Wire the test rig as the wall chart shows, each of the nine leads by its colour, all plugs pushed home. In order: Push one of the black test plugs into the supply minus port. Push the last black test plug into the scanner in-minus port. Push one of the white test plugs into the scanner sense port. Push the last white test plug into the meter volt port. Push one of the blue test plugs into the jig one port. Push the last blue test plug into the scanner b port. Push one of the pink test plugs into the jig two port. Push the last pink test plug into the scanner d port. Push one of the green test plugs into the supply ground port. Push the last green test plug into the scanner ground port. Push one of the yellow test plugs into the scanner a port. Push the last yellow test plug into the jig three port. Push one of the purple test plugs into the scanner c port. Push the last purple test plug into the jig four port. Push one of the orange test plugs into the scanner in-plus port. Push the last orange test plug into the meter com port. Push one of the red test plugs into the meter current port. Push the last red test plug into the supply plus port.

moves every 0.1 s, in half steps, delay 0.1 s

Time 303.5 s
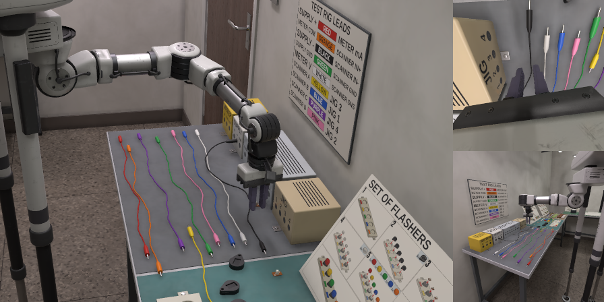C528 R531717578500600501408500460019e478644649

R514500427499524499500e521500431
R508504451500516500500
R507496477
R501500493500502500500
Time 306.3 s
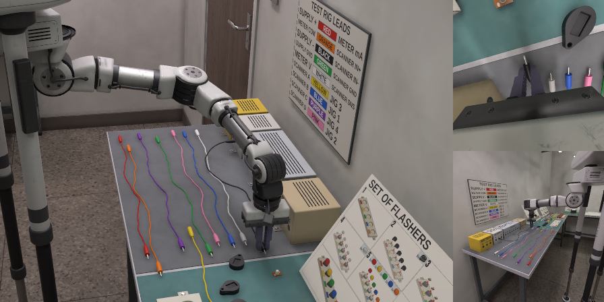C528 R534734561500600500402500479010e482653632

R493436523500488500500e496460534
R489442536500482500500
R490460542499480501500
R488474550499476501500
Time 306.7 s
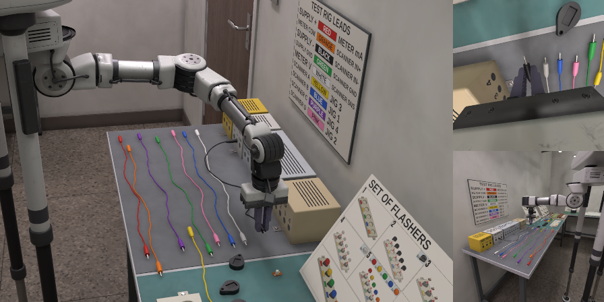C528 R532722567501600500405501470010e481647638

R484480563501470501500
R480482573501464501500e474480568
R479488578500462500500
R481494579500464500500
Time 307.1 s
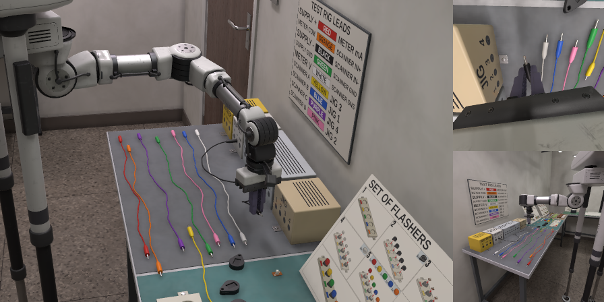C528 R529718580501600500414501449010e477643650

R482496578499464501500
R481498576500462503500e465490560
R481500576501462501500
R481500576500464500500
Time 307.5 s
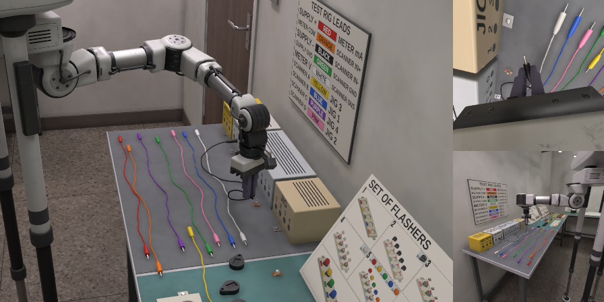C528 R525717597500600500431500427010e470642664

R479502578500464500500
R481500579500462500500e458494554
R481500576501462501500e455490548
R481500576501464501500e453494547
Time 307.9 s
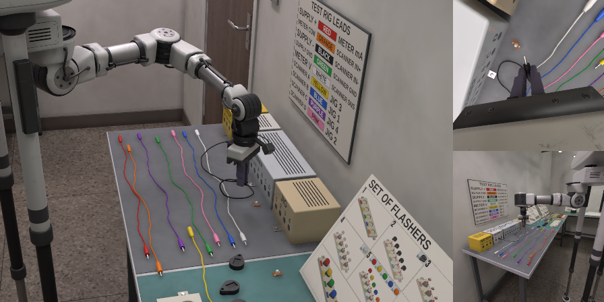C528 R521717611501600500450500413010e460641676

R479502578500464500500e452498545
R481500579500462500500e449494543
R482500578500462500500e451496540
R481500576499464501500
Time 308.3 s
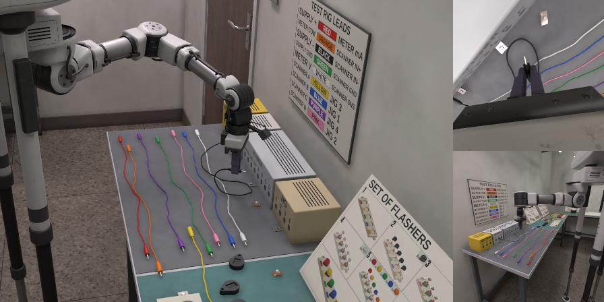C528 R516717630501600500479500402010e450640686

R481500576499464501500
R484510569501464501500
R495518554501464501500e474500517
R505532537500466500500e493506505
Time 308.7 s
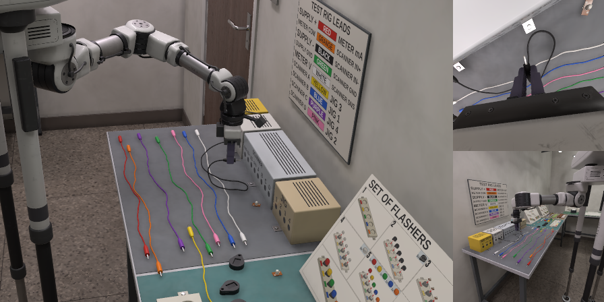C528 R513718645500600500506500400010e440640693

R518542522500470500500
R526538513500480500500
R532522507501490499500
R523508504501496499500
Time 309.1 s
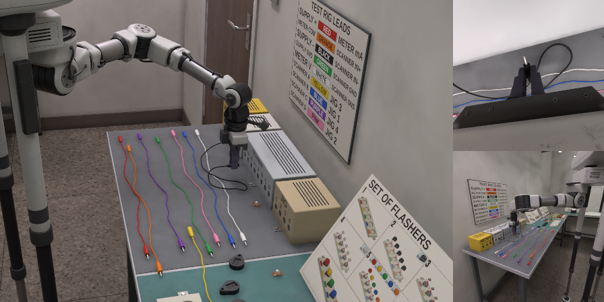C528 R516725649500600500523500403010e440644693

hold
hold
hold
R509498502
R516498503
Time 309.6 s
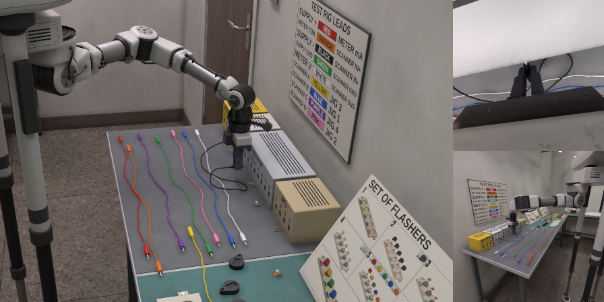C528 R519726650500600500525500403010e442645692

R519500503
R519500503499502499500
R519500503
R520500504
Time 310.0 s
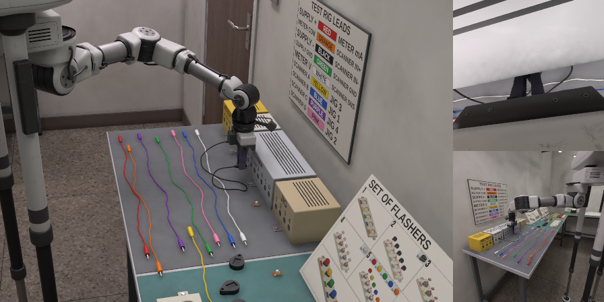C528 R522726650500600500525500403010e444645690

R523500504500500500500
R524500506e515498489
R523500504e514496491
R524500506
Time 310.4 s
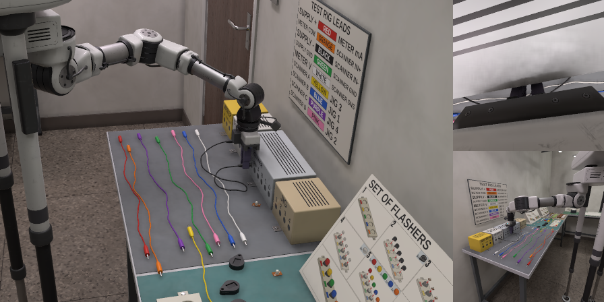C528 R524726651499600499525500403010e446646689

R519500503
hold
R509500502
R500500500
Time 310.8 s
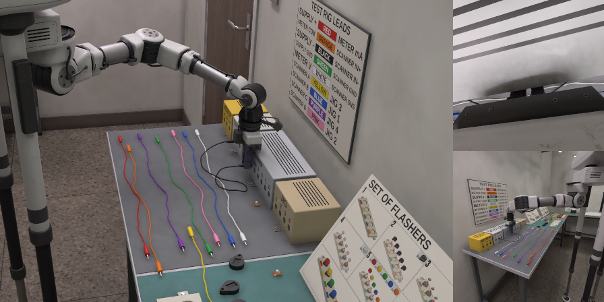C528 R525726651498600499525500403010e447646688

R499500499
hold
hold
R500500497500500500510
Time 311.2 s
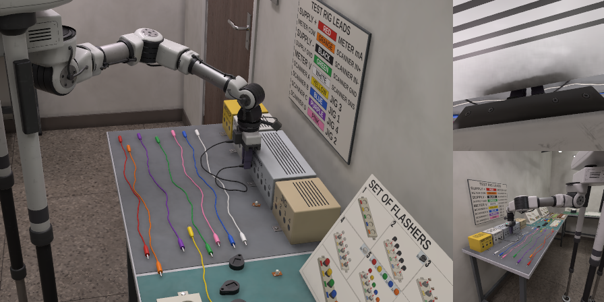C528 R525726651500600500525500403010e446646689

R499500499500500500509
hold
hold
hold
R500500500
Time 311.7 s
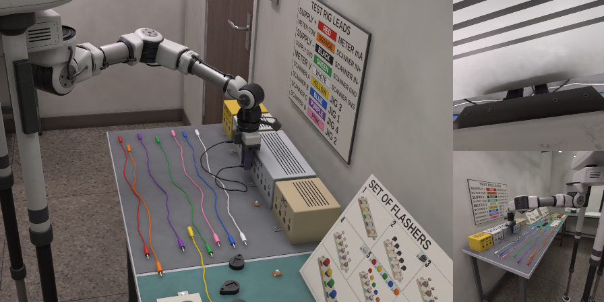C528 R525726651500600500525500403019e446646689

R499488499
R494468498500502500500
R486458498500506500500
R474462493500514500500e482474514
R471474482500520500500e486478509
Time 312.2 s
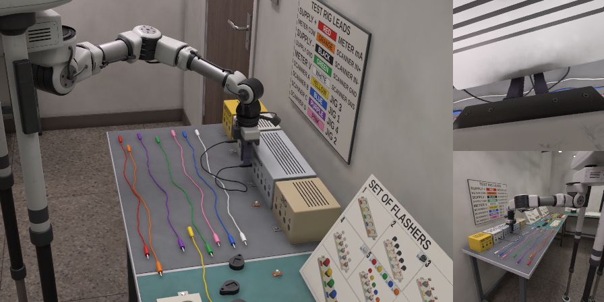C528 R524721651500600500523500403019e445643690

R473482471500526500500e495484503
R482488454500532500500e507490495
R492496442500536500500e519498487
R500500433500536500500e534502477
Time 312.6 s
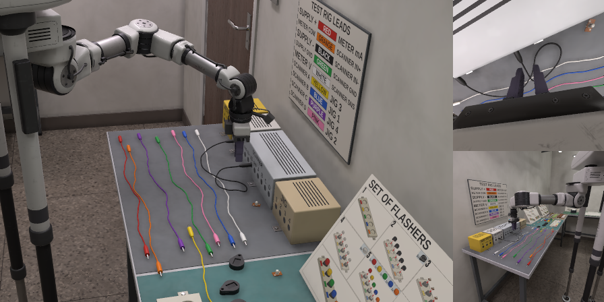C528 R519717645501600500505500400019e443639691

R503502430500536500500e537504474
R501502429500538500500e538504472
R503500430500538500500e535500470
R503500430500536500500
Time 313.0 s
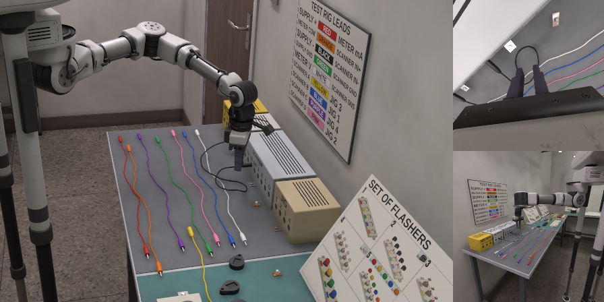C528 R519717630500600500478500403019e450640686

R503502430500536500500
R503500430500536500500
R503500430500538500500
R503500430500538500500e537500461
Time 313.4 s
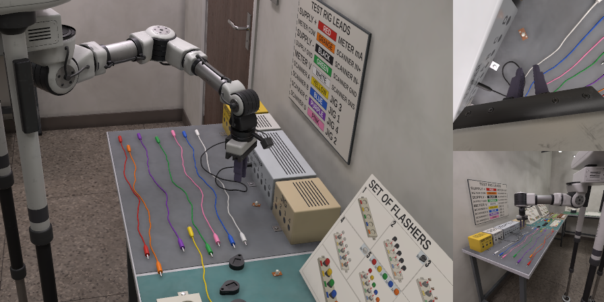C528 R520717616500600500452500412019e458641679

R503500430500536500500e537498458
R503500430500536500500e536500457
R503500430500536500500e534502455
R503502430500536500500e533502454
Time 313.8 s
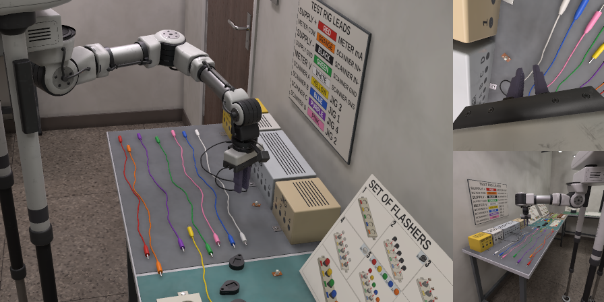C528 R520717601500600500430500428019e465641670

R503502430500536500500
R503500430500538500500
R503500430500538500500
R503500433499536499500
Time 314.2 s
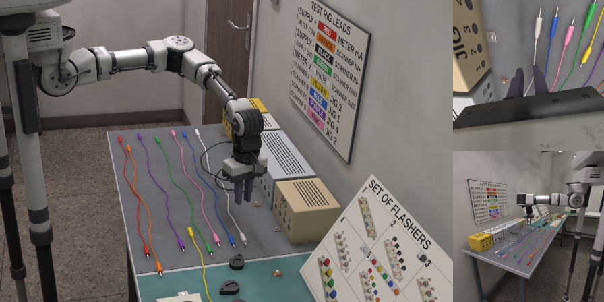C528 R521717586500600500414500450019e472642660

R503502436499534499500e523498453
R502502446500528500500
R502500462500520500500
R501498477500510500500
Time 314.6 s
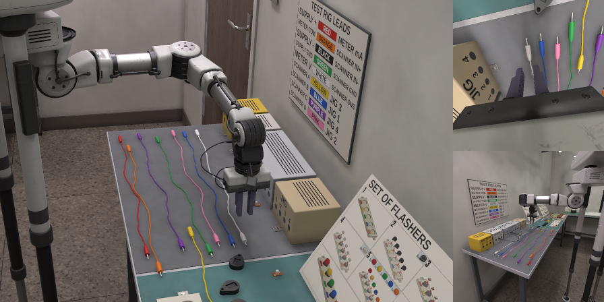C528 R522717573500600500404500472019e477642650

R499500492500504500500
hold
hold
hold
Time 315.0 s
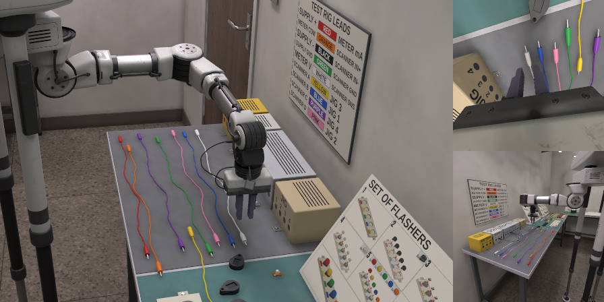C528 R522717570500600500403500477019e478643647

R501516501
R501532501
R501550499
R500558497499500499500
R500558500e500526494
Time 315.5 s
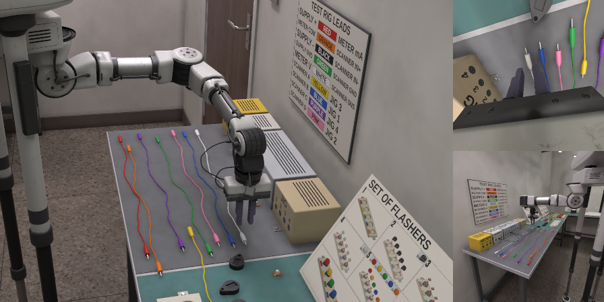C528 R522723570500600500403500477019e478646647

R500550500
R500538500
R500526500
hold
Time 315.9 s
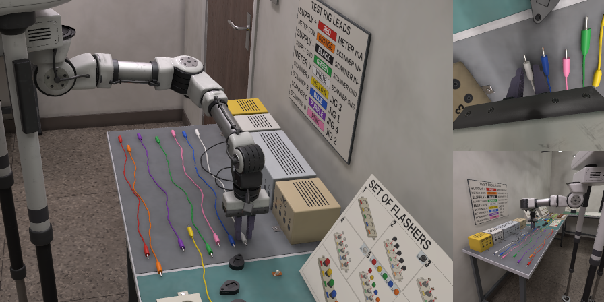C528 R522734570500600500403500477019e478652646

R500504500
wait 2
R500504500500498500481
hold
R500504500500500500500
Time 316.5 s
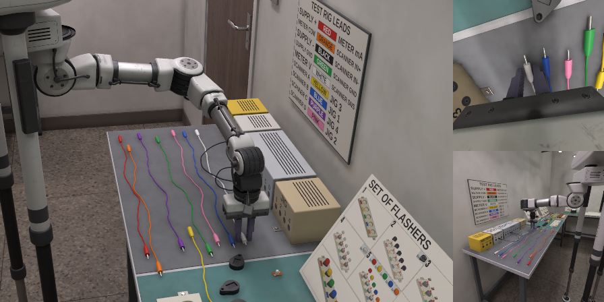C528 R522735570500600500403500477019e478652645

hold
hold
hold
R500492500
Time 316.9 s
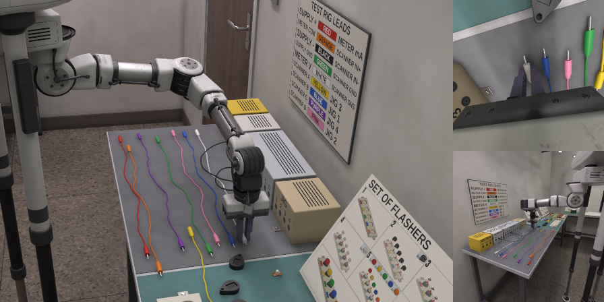C528 R522735570500600500403500477010e478652645

R499472501
R499448510500496500500
R497436524500490500500e492458530
R495442539500484500500
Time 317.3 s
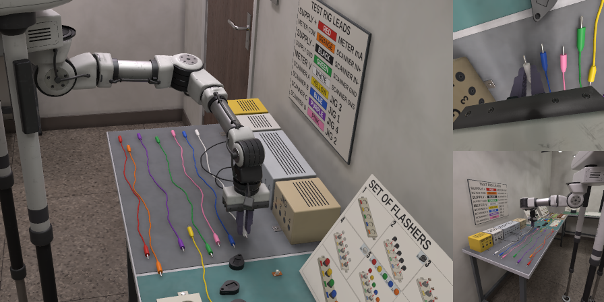C528 R522728571500600500403500475010e478650647

R493458544500480500500
R491474553500476500500
R490480569501470501500
R488484580501466501500e466484563
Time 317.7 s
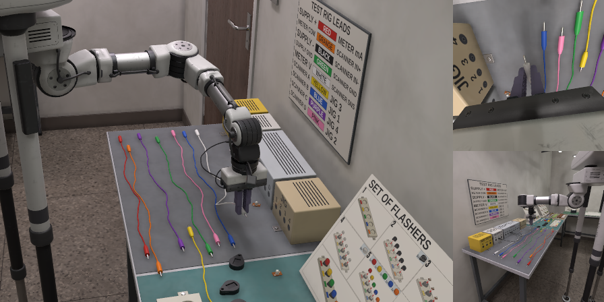C528 R520720582501600500408501460010e474644656

R487488584499464501500e460484566
R488494586500464500500
R488498586500462500500
R487500584500462500500
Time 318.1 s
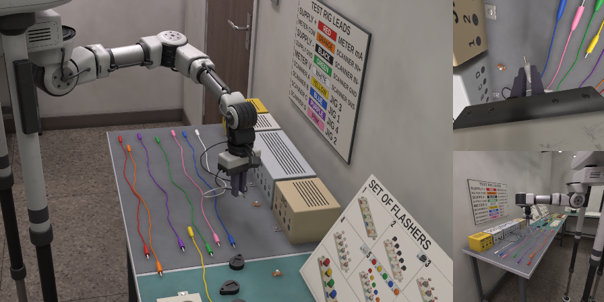C528 R517717599501600500422500437010e466641670

R487500584500464500500e452494554
R487500584501464501500
R488500586501464501500
R487502584499464501500
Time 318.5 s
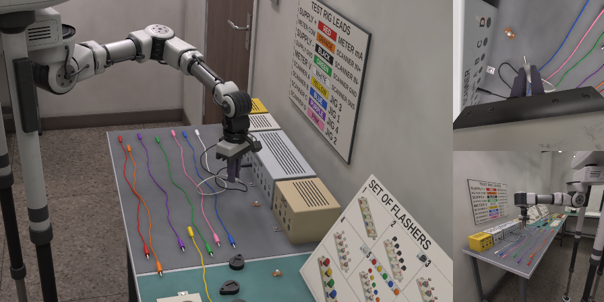C528 R514717617501600500442500418010e456640681

R488500586500462500500
R488500586500462500500
R488500583501464501500
R488500583500464500500
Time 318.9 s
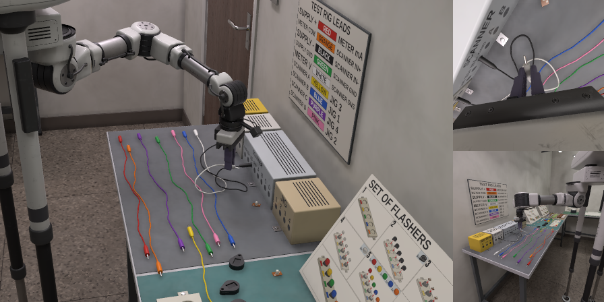C528 R512717635501600500467500406010e444641690

R488500586500464500500
R488500586500462500500
R488500583500462500500
R493506574500464500500
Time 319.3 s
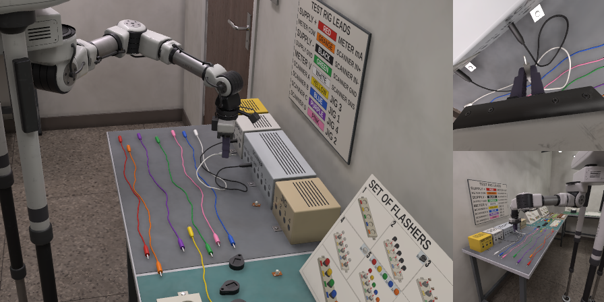C528 R509717653500600500493500400010e433642697

R499520561500466500500
R508534542501468501500e503488500
R520544523501472501500
R526536510501480499500
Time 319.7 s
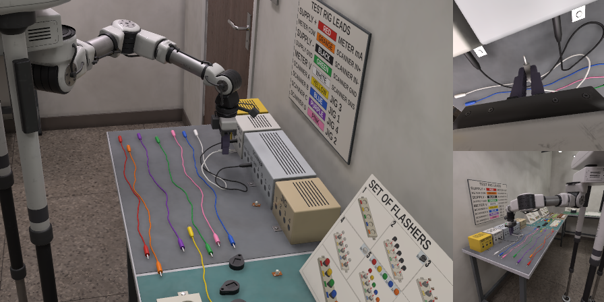C528 R509721664500600500515500401010e428642699

R530520505500488497500
R523506504
hold
hold
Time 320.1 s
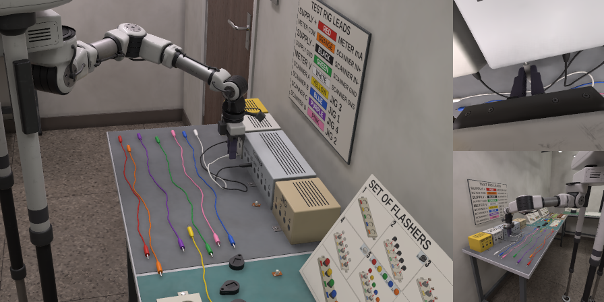C528 R515726666501600500525500403010e432645697

R500500500
hold
hold
hold
R506500502499500501500
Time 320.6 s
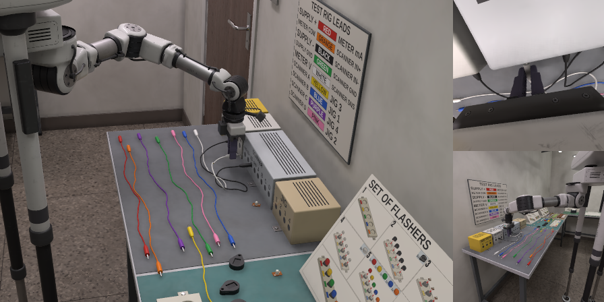C528 R515726666501600500525500403010e432645697

R514500505
R517500505
R516500503e518496492
R517500505
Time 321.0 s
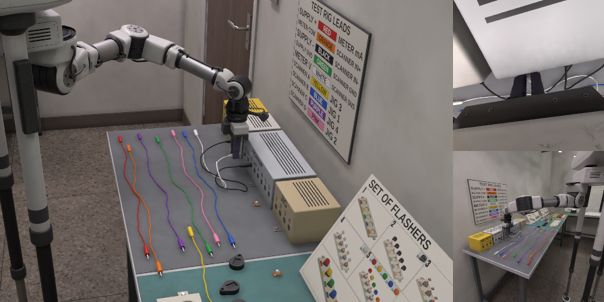C528 R517726667500600500525500403010e434645696

R520500504
R524500506
R524500506
R524502506
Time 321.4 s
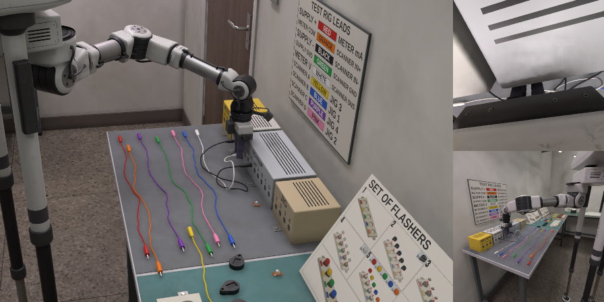C528 R520726668499600499525500403010e437645694

R522502506
hold
R517502505
R509502502
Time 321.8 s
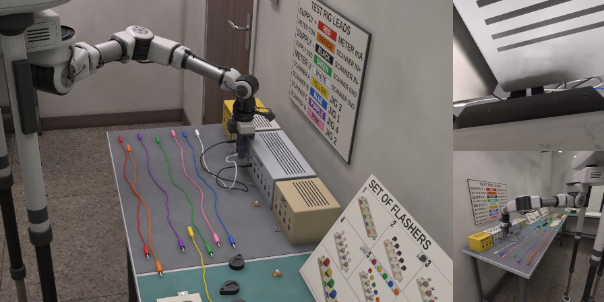C528 R521726668498600499525500403010e439646693

R500502500
R500502500501500496500
hold
hold
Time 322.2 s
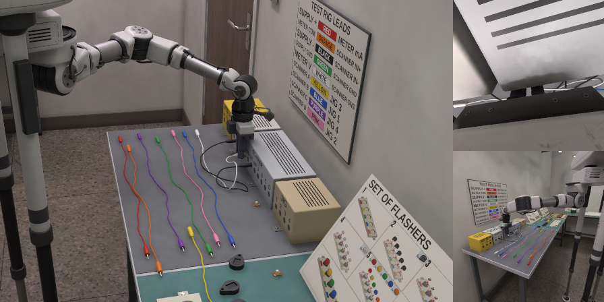C528 R521726668500600500525500403010e438646694

R501502499500500500510
R500502500500500500509
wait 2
R500500500
hold
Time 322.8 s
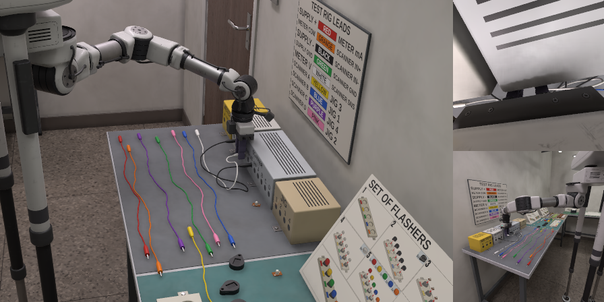C528 R521727668500600500525500403019e438646694

R497488497
R491466498500498500500
R484456497500492500500e486468509
R473462497500486500500
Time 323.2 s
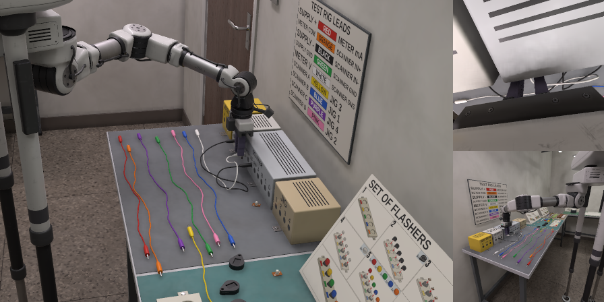C528 R520722667500600500526500404019e437644695

R466474502500478500500
R462482512500472500500
R465490528500466500500
R470496543500462500500
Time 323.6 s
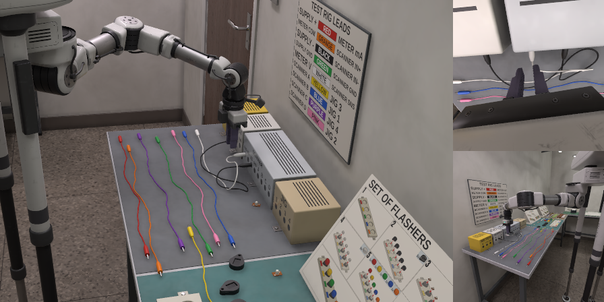C528 R513717669500600500542500409019e431639698

R473500551500462500500e460494515
R473502551500462500500e465490512
R473500551500462500500
R475500553499462501500
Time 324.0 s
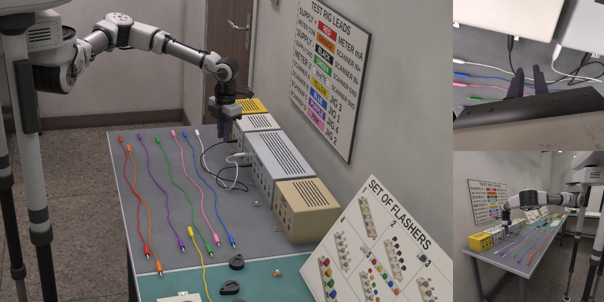C528 R507717679500600500566500425019e422638701

R475500553499462501500
R475502553500462500500
R475502553500462500500
R475500553500462500500e471492506
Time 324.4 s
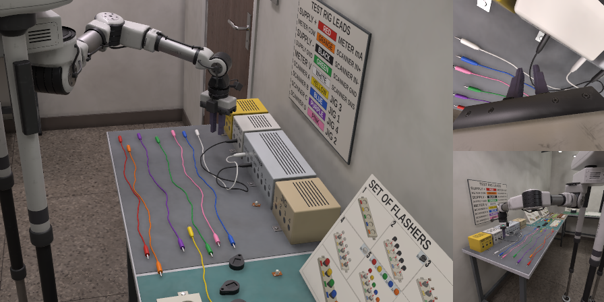C528 R501717690500600500584500446019e415639703

R473500551500462500500
R472500553500462500500
R473502551500462500500
R475502553500462500500
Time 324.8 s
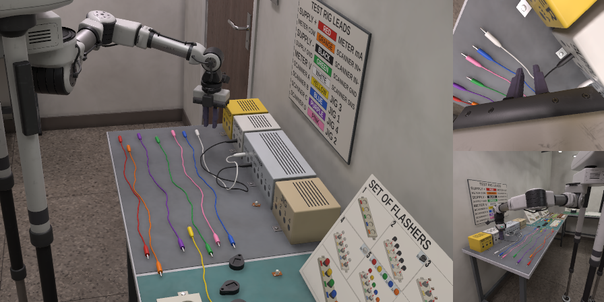C528 R496717700500600500595500469019e408638704

R475500553500460500500
R475500553500462500500e479494503
R475500550501462501500
R476500548501464501500
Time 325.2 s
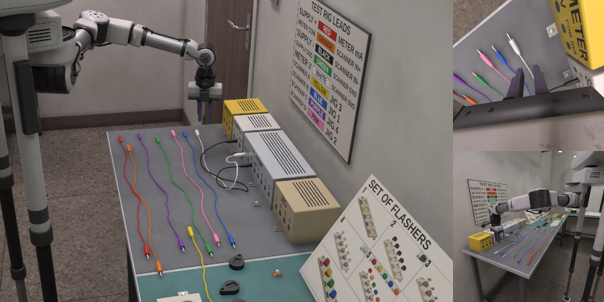C528 R490717712500600500600500500019e403638705

R478504540500470500500
R485502529500478500500
R493500517500488500500
hold
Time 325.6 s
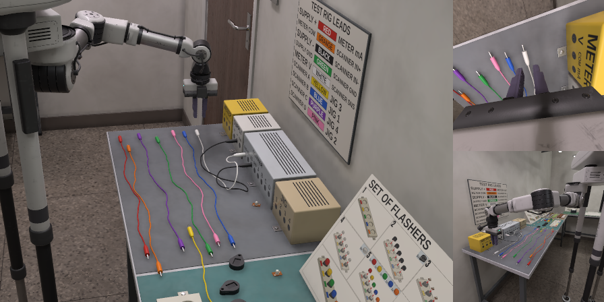C528 R486717720500600500598500520019e400638705

hold
hold
R499516499
R496532499
R493550499500498500500e500520500
